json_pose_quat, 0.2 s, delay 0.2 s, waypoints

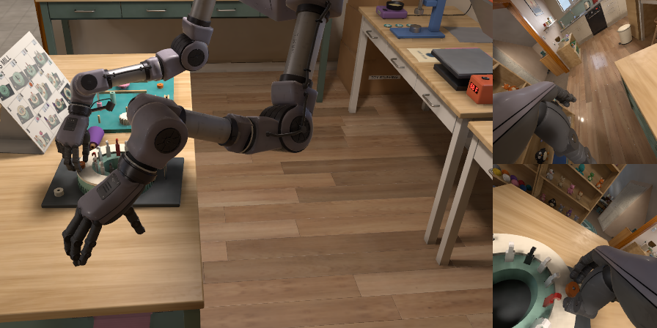R 504 -205 91, 0 0 -100, 68 73 0, 35, tips 14 22 124, 23 72 125, 5 71 125, -11 40 65, -27 38 58. L 592 424 327, 0 0 -100, -100 0 0, 96, tips 15 12 123, 26 -105 124, 5 -106 125, -16 -106 122, -40 -102 103. Base. Camera 740 1144 947, -42 -72 -55, -87 49 3
{"right": {"position": [0.504, -0.205, 0.091], "rotation": [0.001, -0.366, -0.931, 0.000], "gripper": 0.035, "thumb": [0.014, 0.022, 0.124], "index": [0.023, 0.072, 0.125], "middle": [0.005, 0.071, 0.125], "ring": [-0.011, 0.040, 0.065], "little": [-0.027, 0.038, 0.058]}, "left": {"position": [0.592, 0.424, 0.327], "rotation": [0.000, -0.707, 0.707, 0.000], "gripper": 0.096, "thumb": [0.015, 0.012, 0.123], "index": [0.026, -0.105, 0.124], "middle": [0.005, -0.106, 0.125], "ring": [-0.016, -0.106, 0.122], "little": [-0.040, -0.102, 0.103]}, "base": [0.000, 0.000, 0.000]}

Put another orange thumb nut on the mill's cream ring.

{"right": {"position": [0.503, -0.205, 0.138], "rotation": [0.001, -0.366, -0.930, 0.002], "thumb": [0.015, 0.022, 0.124], "ring": [-0.012, 0.040, 0.065], "little": [-0.027, 0.038, 0.059]}}
